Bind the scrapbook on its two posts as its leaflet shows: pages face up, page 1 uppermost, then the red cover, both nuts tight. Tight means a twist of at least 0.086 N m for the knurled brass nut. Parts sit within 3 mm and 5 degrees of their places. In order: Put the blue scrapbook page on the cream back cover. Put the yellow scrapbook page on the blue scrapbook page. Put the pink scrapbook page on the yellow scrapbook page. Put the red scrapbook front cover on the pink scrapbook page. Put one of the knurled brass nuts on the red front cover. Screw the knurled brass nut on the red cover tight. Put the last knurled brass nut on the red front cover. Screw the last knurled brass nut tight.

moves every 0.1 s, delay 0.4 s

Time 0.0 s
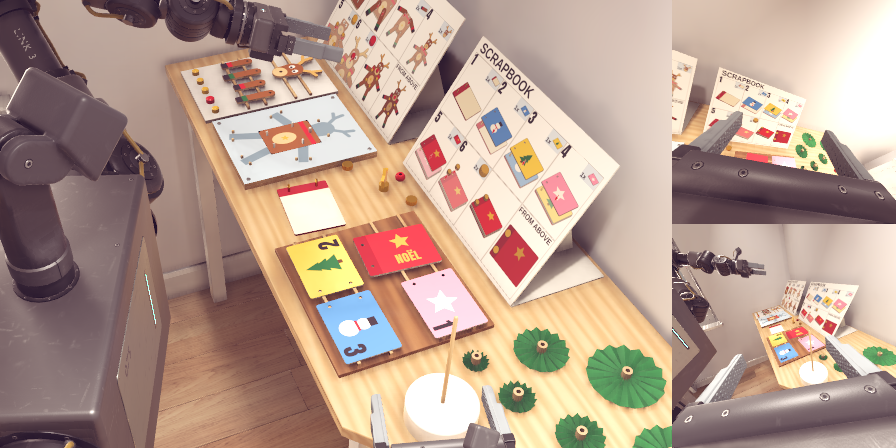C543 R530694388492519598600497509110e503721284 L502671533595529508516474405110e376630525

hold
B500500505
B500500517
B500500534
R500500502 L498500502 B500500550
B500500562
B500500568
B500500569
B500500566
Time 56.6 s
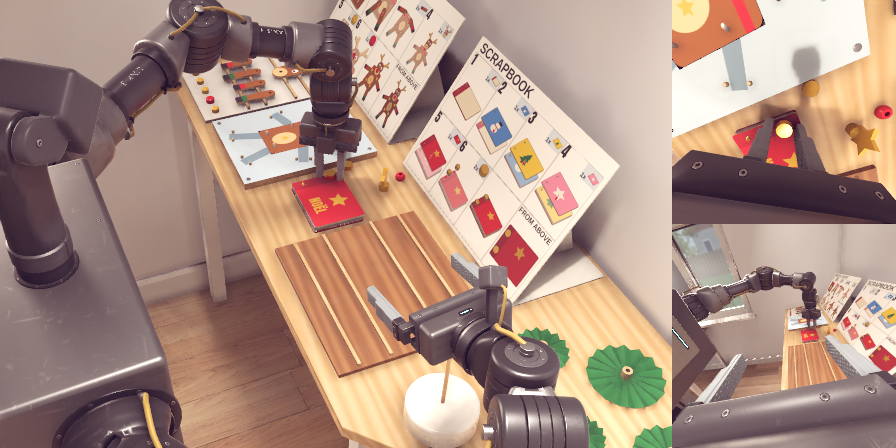C543 R527694434455519588589497546110e542721327 L501768572500600500600500508030e445680556

L500499500500444500500e499497500
L499500500500444500500e499496500
L500499500500444500500e500499500
L500499499499452500500
L500499500500466500500e500500500
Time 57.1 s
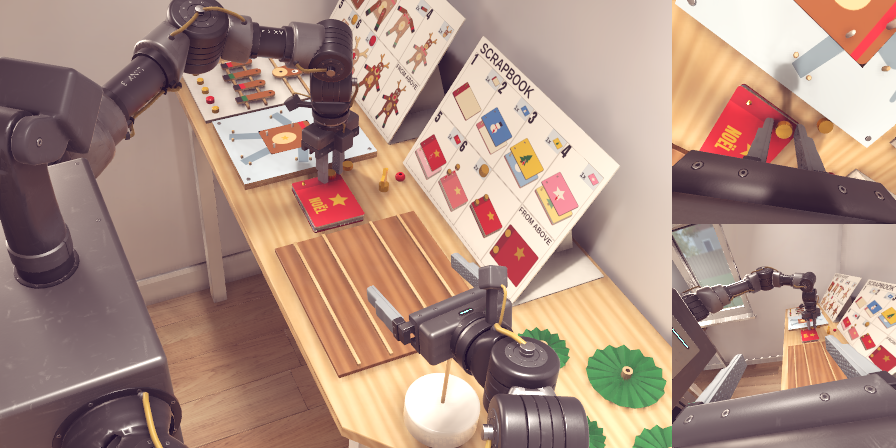C543 R527694434455519588589497546110e542721327 L501768572500600500543500590030e445680556

L500499501500480500500e500493499
hold
hold
L500500499
L500500500500500500488
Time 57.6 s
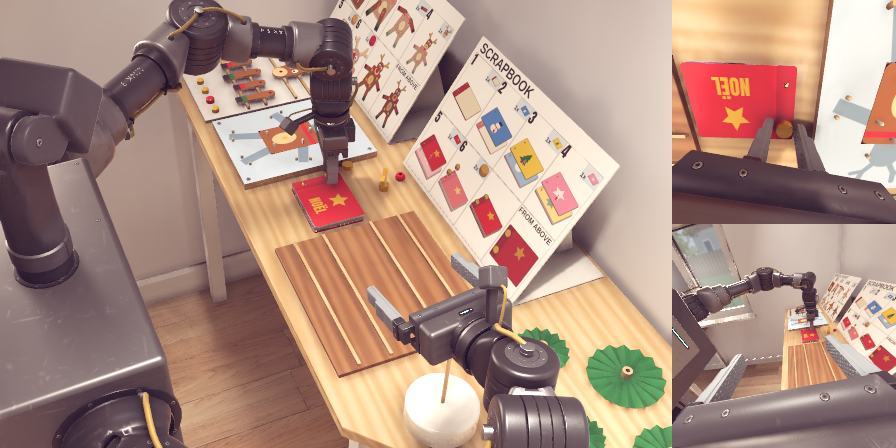C543 R527694434455519588589497546110e542721327 L501768573500600500473500596030e445679556

L500500500
hold
hold
L500500499500505500500
L500501499500512500500
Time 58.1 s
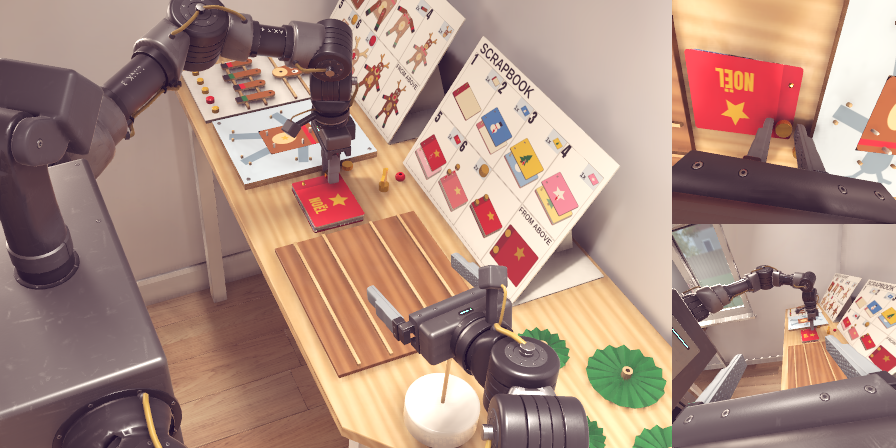C543 R527694434455519588589497546110e542721327 L501767573500600500470500595020e445679556

L500501500500525500500
L500501500500540500500
L500501500500549500500
L500501500500551500500
L500501500500552500500
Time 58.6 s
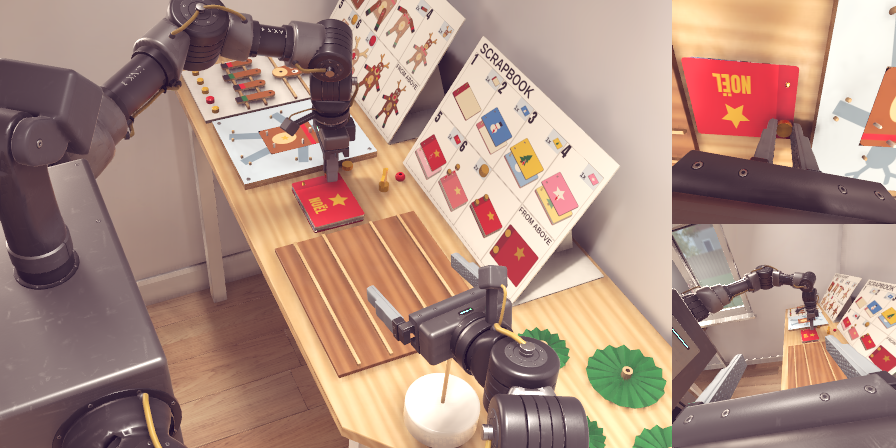C543 R527694434455519588589497546110e542721327 L501767572500600500488500599020e445678556

L500501500500552500500e499497500
L500501500500552500500
L500501500500552500500e499503501
L500501500500553500500
L500501500500552500500e498501501
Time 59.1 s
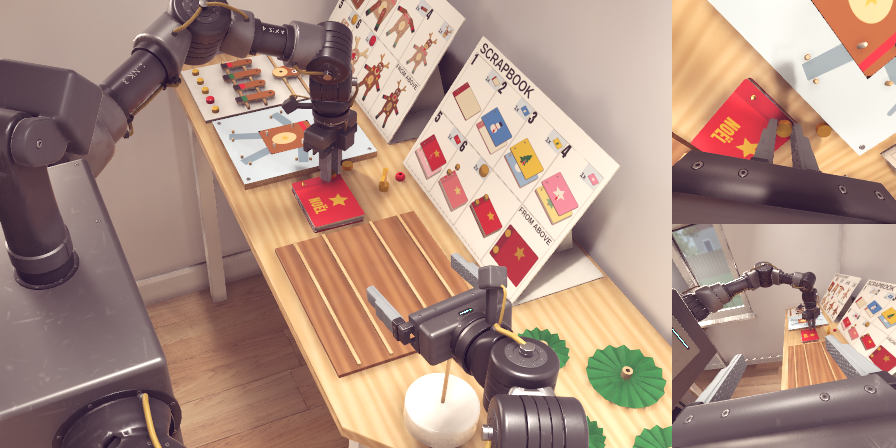C543 R527694434455519588589497546110e542721327 L501767572500600500573500568020e446675555

L500501500500551500500
L500501500500552500500e498501501
L500501500500553500500
L500501500500553500500e498501501
L500501500500552500500
